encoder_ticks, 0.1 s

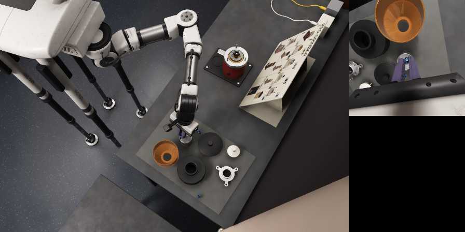R joints -43 91 89 120 -99 -79 35, 625 -170 112, -9 -22 -97, -94 35 1, 11. Torso joints 639. Base. Camera 834 -534 1324, -20 33 -92, 94 34 -8
1555,3080,3061,3408,917,1146,2447,11,639,0,0,2048

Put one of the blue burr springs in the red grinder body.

1507,3099,3063,3409,912,1142,2385,0,643,0,0,2048
